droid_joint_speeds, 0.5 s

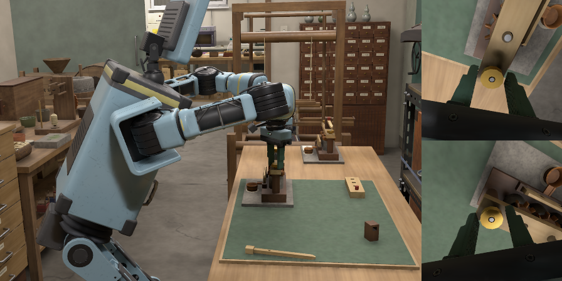R joints 134 22 -107 96 -76 79 54, 504 -78 155, 1 0 -100, -28 96 -1, 38. L joints 129 21 -104 77 102 -84 -51, 584 116 153, 0 1 -100, -97 26 0, 38. Torso joints 401. Base. Camera -154 -1716 671, 25 94 -24, 96 -26 -3

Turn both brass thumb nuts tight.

[-0.11, 0.02, 0.14, -0.01, -0.09, 0.12, -2.04, 0.65, 0.06, -0.02, -0.10, -0.03, 0.11, 0.05, 2.02, 0.65, 0.001, 0.000, 0.000, 0.000]
